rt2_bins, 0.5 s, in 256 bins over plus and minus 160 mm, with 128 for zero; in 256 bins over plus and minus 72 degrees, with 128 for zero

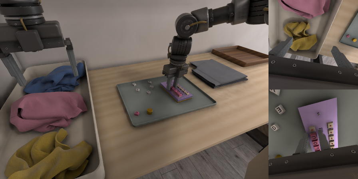R 438 -505 44, 1 0 -100, -39 -92 0, 28. L 550 -35 252, 0 0 -100, -36 -93 0, 110. Camera 192 21 423, 56 -58 -59, -71 -70 1

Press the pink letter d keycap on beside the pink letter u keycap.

0 129 158 150 129 128 88 190 128 128 128 128 128 128 0
